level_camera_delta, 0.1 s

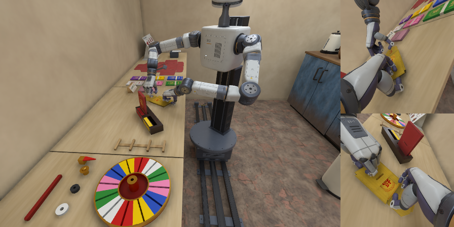R -129 495 1006, 17 99 -4, -40 3 -92, 21, tips 17 21 106, 17 72 108, 6 43 74, -10 40 66, -21 39 60. L -26 522 945, -19 97 15, 75 24 -61, 10, tips 18 -28 106, 18 -63 106, 7 -44 75, -9 -40 66, -21 -39 59. Base. Camera 525, -2 54 84, 100 4 0

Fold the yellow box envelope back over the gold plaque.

R487496515498463505501i500501501m500500500r500500500l500500499 L500506501500500499504t500500500i498493505m500500500r500500500l500500500 B500500500
